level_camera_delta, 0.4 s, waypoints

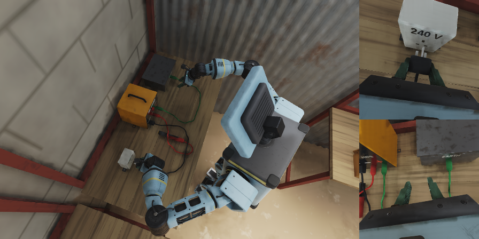R 78 1134 831, -55 83 10, 17 0 99, 43. L -166 1249 289, -54 82 19, 34 0 94, 45. Base. Camera 1302, 6 90 43, 100 -7 0

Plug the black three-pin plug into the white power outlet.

R500500500 L488501502500500500490 B500500500
